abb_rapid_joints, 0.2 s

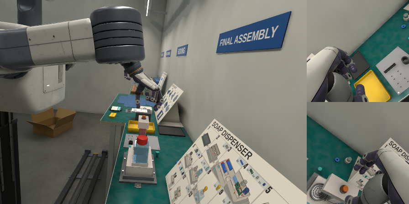R joints 103 18 -93 115 -116 90 -82, 480 23 265, 0 0 -100, 100 0 0, 53, tips 15 12 124, 24 81 125, 7 81 125, -10 40 66, -21 39 59. L joints 52 94 -30 136 87 -74 37, 401 329 320, 0 0 -100, -99 15 0, 14, tips 18 -26 106, 17 -67 108, 7 -44 74, -10 -40 66, -21 -39 60. Torso joints 690. Base. Camera 441 -680 447, 9 97 -22, 99 -6 12
T_ROB_R: MoveAbsJ [102.6,18.0,-93.3,115.2,-115.7,90.3,-82.2], vmax, fine, tool0;
T_ROB_R: g_MoveTo 53.5;
T_ROB_R: Set_thumb [15.0,12.4,124.4];
T_ROB_R: Set_index [23.6,80.9,125.2];
T_ROB_R: Set_middle [6.5,80.9,125.4];
T_ROB_R: Set_ring [-9.8,40.2,66.0];
T_ROB_R: Set_little [-20.9,39.3,59.2];
T_ROB_L: MoveAbsJ [52.1,94.4,-29.6,135.7,86.5,-73.7,37.0], vmax, fine, tool0;
T_ROB_L: g_MoveTo 14.3;
T_ROB_L: Set_thumb [17.5,-26.2,106.2];
T_ROB_L: Set_index [17.2,-67.4,107.6];
T_ROB_L: Set_middle [6.5,-43.7,74.3];
T_ROB_L: Set_ring [-9.9,-40.2,66.3];
T_ROB_L: Set_little [-21.5,-39.2,59.9];
Set_torso [689.8];
Set_base [0.0,0.0,0.0];

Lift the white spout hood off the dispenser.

T_ROB_R: MoveAbsJ [101.5,18.2,-94.4,116.1,-117.2,89.8,-81.1], vmax, fine, tool0;
T_ROB_R: g_MoveTo 53.9;
T_ROB_R: Set_thumb [15.1,12.1,124.5];
T_ROB_R: Set_index [22.9,81.4,125.5];
T_ROB_R: Set_middle [6.6,81.1,125.4];
T_ROB_R: Set_ring [-9.9,40.3,66.5];
T_ROB_R: Set_little [-21.4,39.2,58.9];
T_ROB_L: MoveAbsJ [50.7,88.7,-29.9,135.9,81.5,-76.0,39.2], vmax, fine, tool0;
T_ROB_L: g_MoveTo 14.5;
T_ROB_L: Set_thumb [17.5,-26.1,106.2];
T_ROB_L: Set_index [17.0,-67.5,107.6];
T_ROB_L: Set_middle [6.5,-43.7,74.4];
T_ROB_L: Set_ring [-10.2,-40.2,66.7];
T_ROB_L: Set_little [-21.3,-39.3,60.0];
Set_base [0.0,0.1,0.0];
